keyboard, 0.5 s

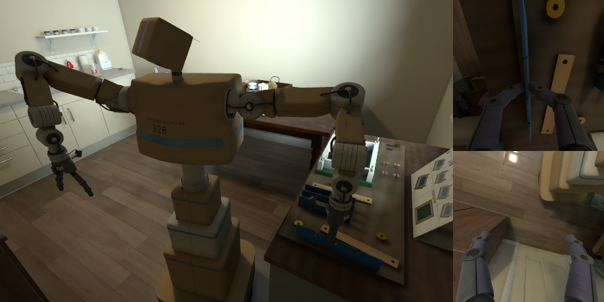R -625 565 745, 0 100 0, 95 0 -30, 126, tips 0 -74 146, 0 74 147. L 299 646 534, 0 100 0, 57 0 82, 1, tips 0 7 146, 0 -10 146. Base. Camera 713, -3 49 87, 100 6 0

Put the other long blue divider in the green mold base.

L> d1 r64 s1 x1 thumb 0 -10 -6 index 0 15 -8
